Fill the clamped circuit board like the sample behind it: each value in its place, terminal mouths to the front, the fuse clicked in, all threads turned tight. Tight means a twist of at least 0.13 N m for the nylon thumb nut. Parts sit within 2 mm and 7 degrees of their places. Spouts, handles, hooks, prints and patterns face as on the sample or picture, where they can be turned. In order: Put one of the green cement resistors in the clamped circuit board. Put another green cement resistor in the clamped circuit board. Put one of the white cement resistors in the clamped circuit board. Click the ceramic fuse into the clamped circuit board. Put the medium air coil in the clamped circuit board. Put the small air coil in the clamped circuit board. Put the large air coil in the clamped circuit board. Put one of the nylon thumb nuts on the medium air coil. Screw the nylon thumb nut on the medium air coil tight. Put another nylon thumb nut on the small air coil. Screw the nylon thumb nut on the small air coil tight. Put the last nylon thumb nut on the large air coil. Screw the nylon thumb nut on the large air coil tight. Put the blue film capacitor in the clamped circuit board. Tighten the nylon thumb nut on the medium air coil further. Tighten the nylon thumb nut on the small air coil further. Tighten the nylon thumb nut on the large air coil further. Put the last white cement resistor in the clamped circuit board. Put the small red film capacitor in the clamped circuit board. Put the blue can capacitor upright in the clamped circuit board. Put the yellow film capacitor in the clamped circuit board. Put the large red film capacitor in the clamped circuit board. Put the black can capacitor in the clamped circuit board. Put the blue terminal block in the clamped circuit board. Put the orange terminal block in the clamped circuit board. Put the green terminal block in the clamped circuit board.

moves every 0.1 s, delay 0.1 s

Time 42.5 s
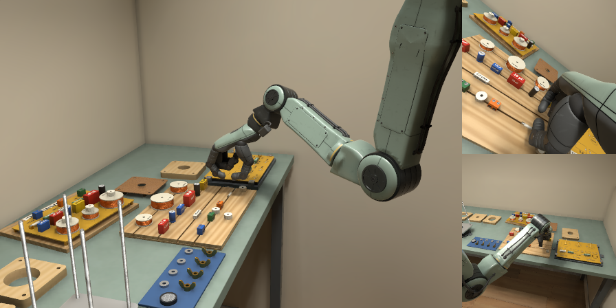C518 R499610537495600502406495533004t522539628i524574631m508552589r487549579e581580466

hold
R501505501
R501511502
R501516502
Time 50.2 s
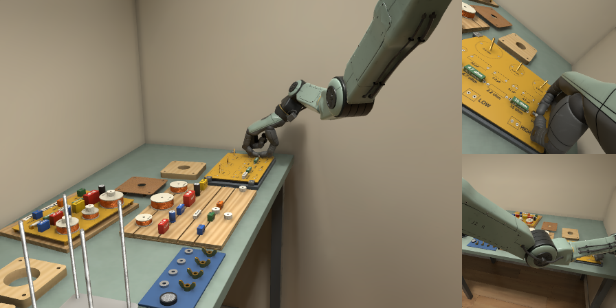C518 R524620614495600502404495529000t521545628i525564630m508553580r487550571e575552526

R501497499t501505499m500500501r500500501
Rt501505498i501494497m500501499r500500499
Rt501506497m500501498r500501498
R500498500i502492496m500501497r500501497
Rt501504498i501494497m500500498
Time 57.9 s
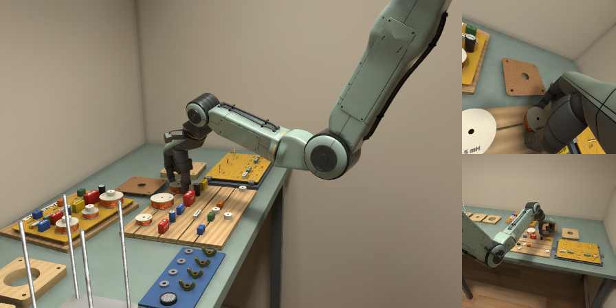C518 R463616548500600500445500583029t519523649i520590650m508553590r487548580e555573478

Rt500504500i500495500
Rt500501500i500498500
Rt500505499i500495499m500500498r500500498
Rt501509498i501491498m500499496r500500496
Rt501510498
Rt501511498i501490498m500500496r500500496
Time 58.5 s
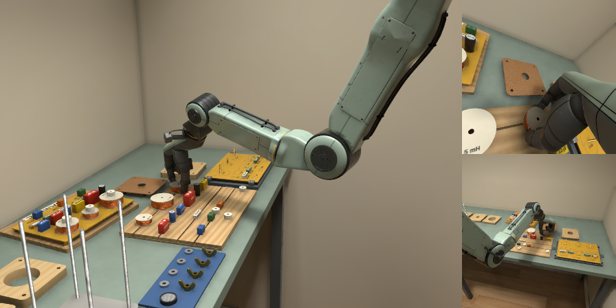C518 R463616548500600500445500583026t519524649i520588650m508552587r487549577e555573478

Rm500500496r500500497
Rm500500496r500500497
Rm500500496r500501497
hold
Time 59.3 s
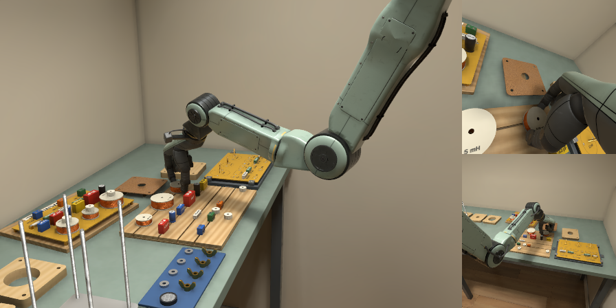C518 R463616548500600500445500583026t519525648i519587650m508552578r487550570e555573478

R502466504
R508467513m500501499r500501499
R516477528
R523488539499500500500
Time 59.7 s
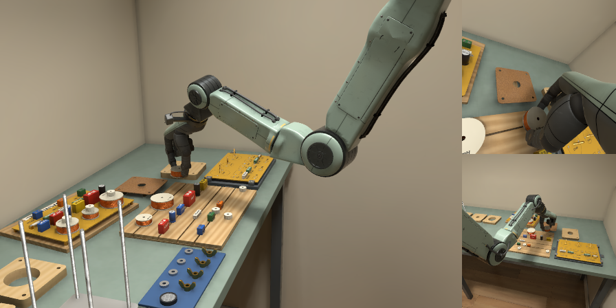C518 R466603552500600500445500583026t520525648i519587650m508554576r487551568e553571482

R525495543
R526498544
R526499543
R526499543
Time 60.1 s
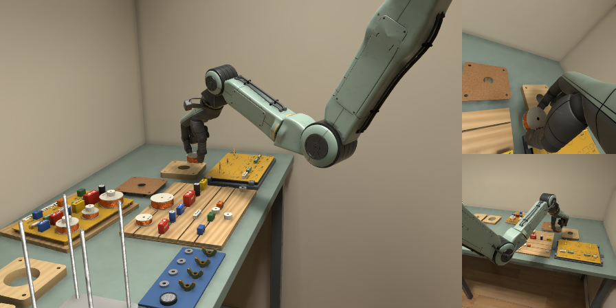C518 R476601569500600499445501583026t519525648i519587650m508554576r487551567e555569489

R526499543
R526500543
R526500543
R526499542
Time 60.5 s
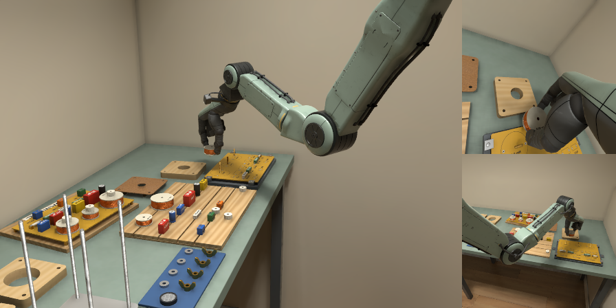C518 R487601588500600499445501583026t519525648i519587650m508554576r487551567e557566499

R526499542
R524501541
R522504537
R517508527
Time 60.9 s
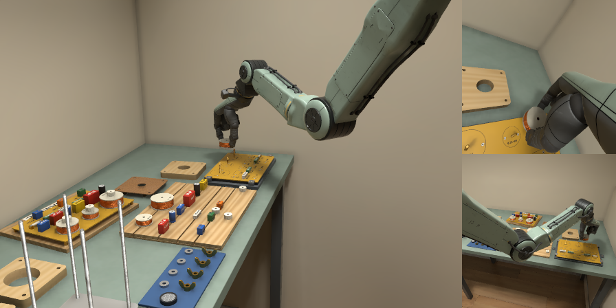C518 R498601607500600499445501583026t519525648i519587650m508554576r487551567e559560511

R509512515
R503511505
hold
hold
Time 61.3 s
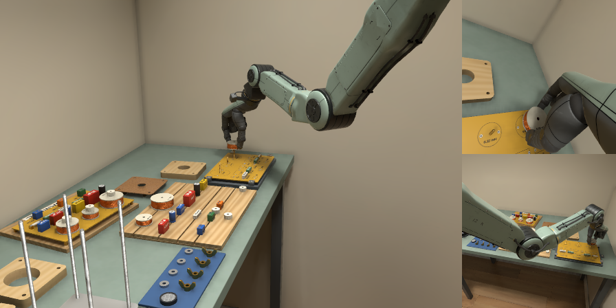C518 R503606615500600499445501583026t519525648i519587650m508554576r487551567e561557516

hold
hold
R500500500
R499501500
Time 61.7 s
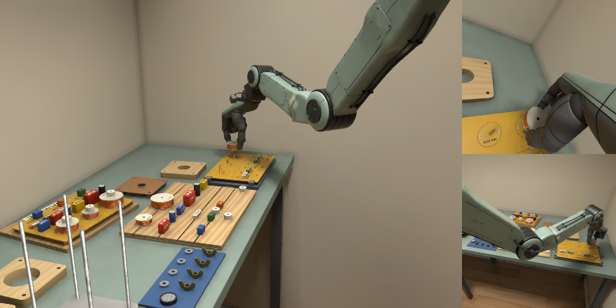C518 R503606615500600500445500583026t519525648i519587650m508554576r487551567e561557515

R499502500
R500503500
R500502500t500510499
hold
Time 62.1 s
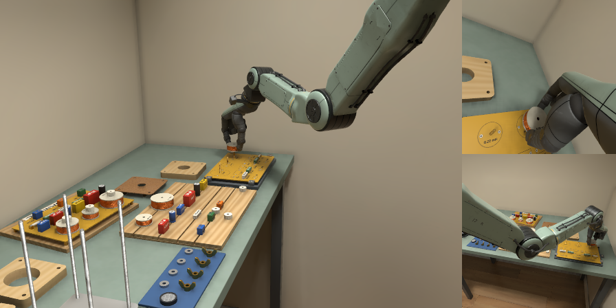C518 R503607615500600500445500583026t519525648i519587650m508554576r487551567e561557515

hold
hold
R500504499
R500509499
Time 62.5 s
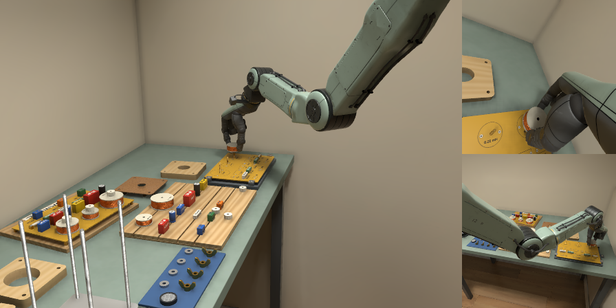C518 R503608615500600500445500583027t519525649i519587650m508554576r487551567e561557515

R500511500
R500510500
R500508500
R500506500
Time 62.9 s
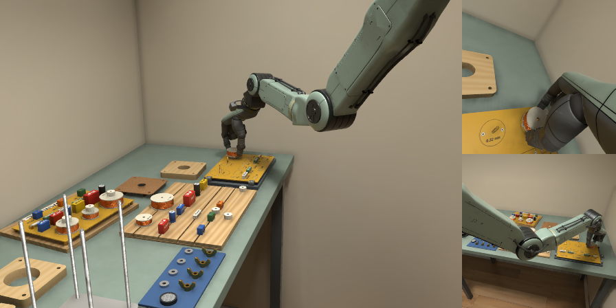C518 R503613615500600499445500583027t519525649i519587650m508554576r487551567e561557515

R500502500
hold
hold
R500501500
R500502500
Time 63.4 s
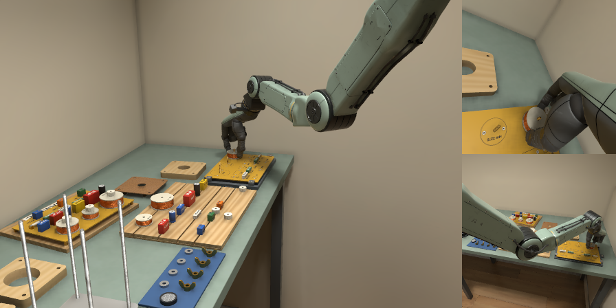C518 R503614615500600500445500583027t519524649i519587650m508554576r487551567e561557515

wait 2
R500501500t500506499i501495499
Rt500499500i500499500
Ri500501500
Rt500499500
Ri500501500
Rt500499500i500501500
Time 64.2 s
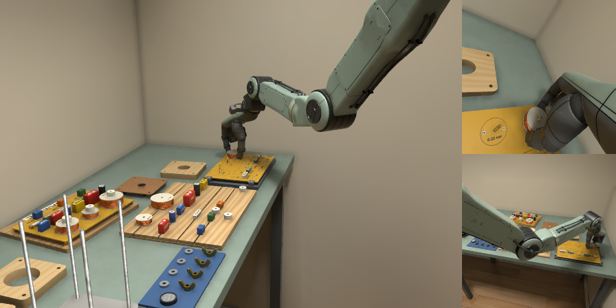C518 R503614615500600500445500583030t519522649i519589650m508554576r487551567e561557515

Rt500496500i500505500
Rt500496500i500504500
Ri500502500m500499503r500499503
Rm500499508r500499506
Rm500498509r500499506
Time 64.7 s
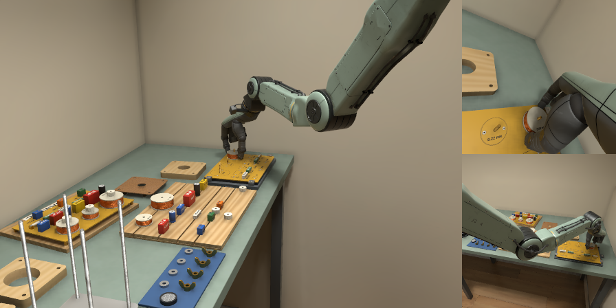C518 R503614615500600500445500583035t519519649i519593650m508554577r487551568e561557515

Rt501500500m500499508r500499507
Rm500500506r500499506
Rr500499505
Ri500501501r500499503
